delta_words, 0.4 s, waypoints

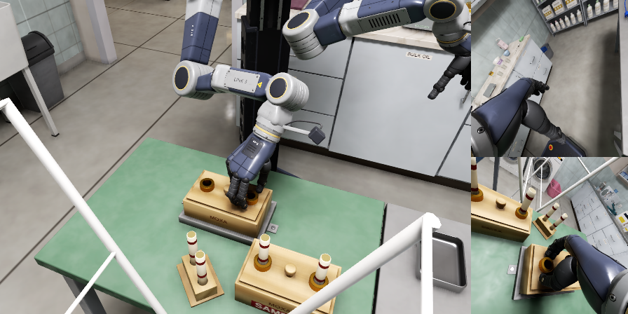R 37 589 539, 0 100 0, -71 0 -70, 41, tips 15 19 124, 24 75 125, 7 74 125, -9 39 62, -22 40 57. L 502 427 716, -2 100 -4, -94 -3 -34, 96, tips 15 12 123, 21 -106 124, 4 -106 125, -13 -107 122, -28 -104 102. Base. Camera 682, 0 66 75, 100 -1 0

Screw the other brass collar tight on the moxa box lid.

R away 1 ccw 45 open 1t500500500i500500500m500500500r499501504l501499503 L left 1 B500500500
